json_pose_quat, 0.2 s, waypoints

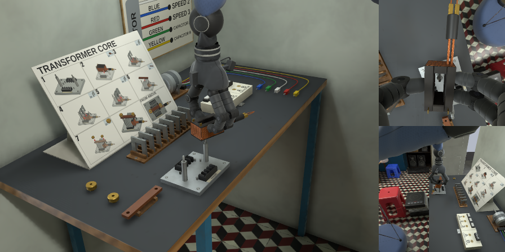R 454 -532 935, 0 1 -100, -20 98 1, 39, tips 0 -35 159, 15 27 160, -15 27 160. Camera 834 261 1390, -34 -82 -46, -92 40 -5
{"arm": {"position": [0.454, -0.532, 0.935], "rotation": [0.000, 0.102, -0.995, -0.003], "gripper": 0.039, "thumb": [0.000, -0.035, 0.159], "index": [0.015, 0.027, 0.160], "middle": [-0.015, 0.027, 0.160]}}

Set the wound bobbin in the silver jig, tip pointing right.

{"arm": {"position": [0.476, -0.519, 0.936], "rotation": [0.000, 0.188, -0.982, -0.003], "gripper": 0.025, "thumb": [0.000, -0.028, 0.157], "index": [0.015, 0.021, 0.158], "middle": [-0.015, 0.022, 0.158]}}
